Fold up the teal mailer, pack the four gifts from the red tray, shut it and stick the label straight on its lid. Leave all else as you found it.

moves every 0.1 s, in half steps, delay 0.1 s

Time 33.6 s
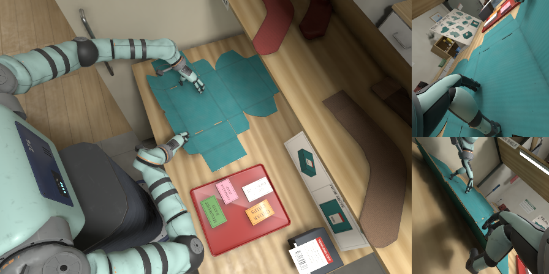C567 R476717335519596520566473570029t512510591i513568592m505536563e487674244 L483724406503600500409503541081t513506603i518411604m503411606e398659393

Le509538465
L494518499
Lm499500501
hold
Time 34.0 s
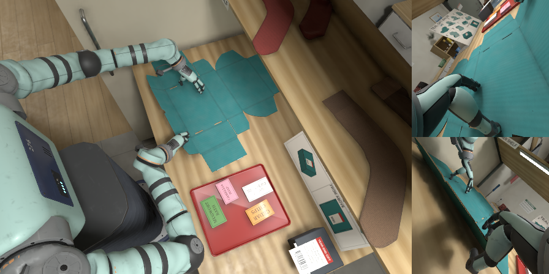C567 R477717335519596520566473570029t512510591i513568592m505536563e487674244 L483724406502600500409502541081t513506602i518411604m503411605e399666388

hold
hold
R519500502500494500500
R538502504500488500500e534464495
R546500506500486500500 Lm500500501
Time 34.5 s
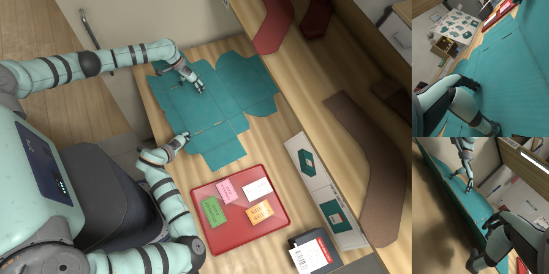C567 R479718336518596521564472572029t512510591i513568592m505536563e488672244 L483724406502600500409502541081t513505602i518411604m503411605e398666388

R544496507500486500500 Lt503501500
R542484513503486497500
R539472520507488494500
R537466527511488494500e521466504
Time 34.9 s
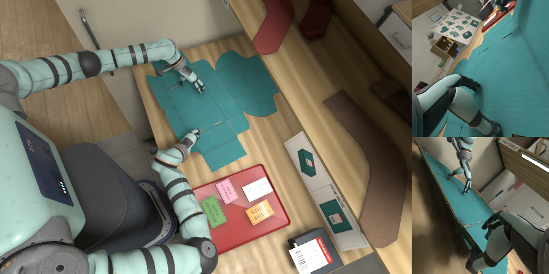C567 R489716338518595524556470577029t513510591i513568592m505536563e495664242 L483724406502600500409502541081t513506602i518411604m503411605e398666388

R530466534513486493500
R520468543509484494500
R509472549503484497500
R491478551498484500500
